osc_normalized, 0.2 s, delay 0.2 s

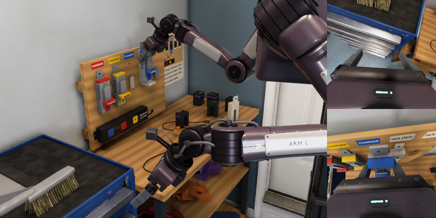R 660 -415 383, 63 -19 -75, -28 -96 0, 58. L 364 303 218, 65 -1 -76, 0 -100 1, 110. Base. Camera 68 941 719, 33 -87 -37, -94 -34 -3

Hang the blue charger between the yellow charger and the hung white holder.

[0.059, 0.032, 0.049, 0.000, 0.000, 0.000, 0.13, 0.000, 0.000, 0.000, 0.000, 0.000, 0.000, -1.00, 0.000, 0.000, 0.000]
